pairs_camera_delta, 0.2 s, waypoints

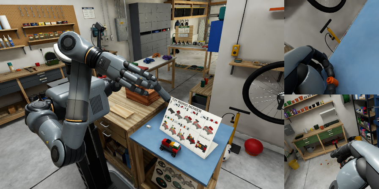R -1 -58 459, 78 30 55, 42 40 -81, 96, tips 17 -13 122, 29 106 123, 6 107 125, -18 107 121. L 349 160 1510, 12 87 48, -94 25 -23, 3, tips 16 -31 107, 25 -57 108, 6 -44 71, -13 -40 63. Base. Camera 1687, -7 -89 -46

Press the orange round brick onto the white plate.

R: position x=+0 y=+0 z=+0 thumb thumb_x=+0 thumb_y=+0 thumb_z=+0 index index_x=+0 index_y=+0 index_z=+0 middle middle_x=+0 middle_y=+0 middle_z=+0 ring ring_x=+0 ring_y=+0 ring_z=+0 | L: position x=+0 y=+0 z=+0 grip=-3 thumb thumb_x=+2 thumb_y=-9 thumb_z=-3 index index_x=-1 index_y=+9 index_z=-4 middle middle_x=+0 middle_y=+0 middle_z=-2 ring ring_x=+0 ring_y=+0 ring_z=-3 | base forward=+0 left=+0 turn_left=+0.0
